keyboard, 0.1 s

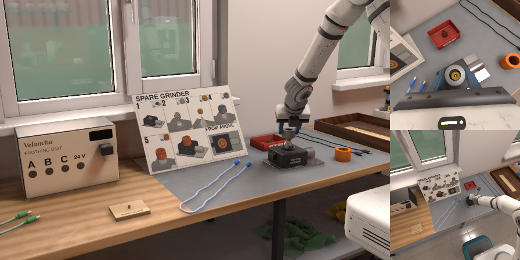R 337 394 1382, 3 80 60, 100 0 -6, 48. Base. Camera 525, 0 27 96, 100 2 0

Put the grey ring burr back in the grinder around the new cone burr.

> a1 f6 x11
